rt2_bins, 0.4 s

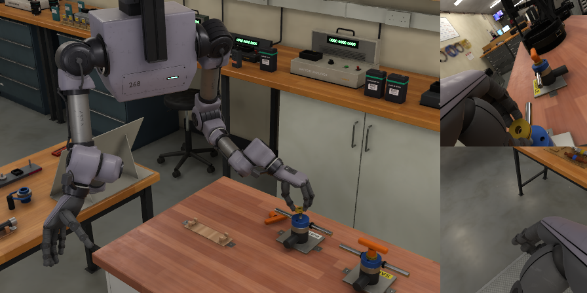R 490 -385 1208, 69 5 -73, -42 -78 -45, 96, tips 15 -12 123, 26 105 124, 5 106 125, -16 106 122, -40 102 103. L 368 358 1051, 30 11 -95, -73 -61 -30, 23, tips 16 -24 124, 22 -63 126, 5 -62 125, -12 -56 122, -30 -57 109. Base. Camera 1637 -525 2024, -81 39 -44, 44 90 -2

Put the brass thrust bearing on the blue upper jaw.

0 128 128 128 128 128 128 0 128 128 128 128 128 128 128 128 128 128 128 128 128 128 128 131 130 125 117 157 127 232 128 128 128 128 128 128 128 128 128 128 128 128 128 128 128 128 128 128
